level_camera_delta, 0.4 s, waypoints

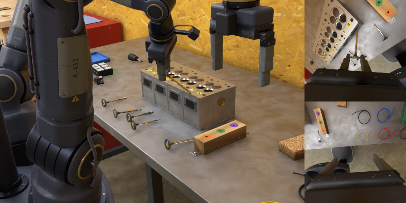R 146 246 679, 0 100 0, 54 0 -84, 110. L 10 370 1048, 1 93 36, -36 34 -87, 31. Camera 1416, -3 40 92, 100 7 0

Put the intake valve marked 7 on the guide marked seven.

R500500500 L551470536520537537469
